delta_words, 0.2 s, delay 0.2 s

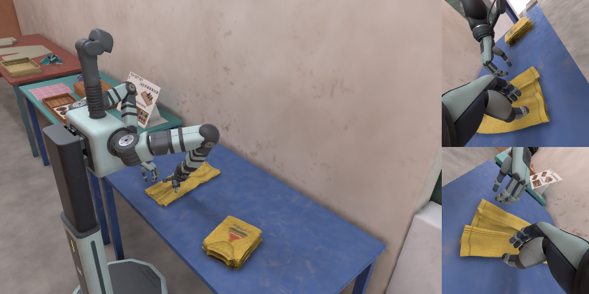R -207 1078 1420, -9 100 0, -28 -2 96, 23, tips 13 22 104, 18 57 105, 3 58 105, -11 58 102. L -341 1072 1476, 1 99 -11, -95 4 32, 24, tips 13 -21 105, 18 -58 105, 3 -57 105, -10 -58 102. Base. Camera 1151, 1 51 86, 100 -2 0

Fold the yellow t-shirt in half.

R left 37 down 24 near 30 tipaway 2 cw 9 tipleft 1 open 1t500500500i500500500m500500500r500500500 L left 9 down 30 ccw 9 tipright 1 open 1t500500500i500500500m500500500r500500500
